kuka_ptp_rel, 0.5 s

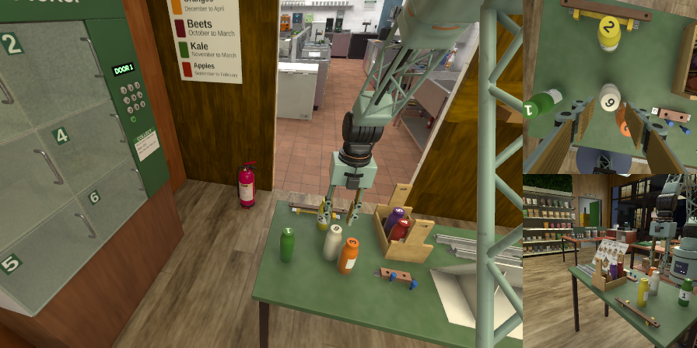R joints -9 32 115 -1 34 6, 699 106 219, 0 -1 -100, 7 -100 1, 58. Torso joints 147. Base. Camera 65 231 814, 79 20 -57, 24 -97 0

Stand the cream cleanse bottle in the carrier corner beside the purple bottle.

PTP_REL {A1 0.06, A2 1.09, A3 0.58, A4 0.26, A5 -1.81, A6 -0.45}
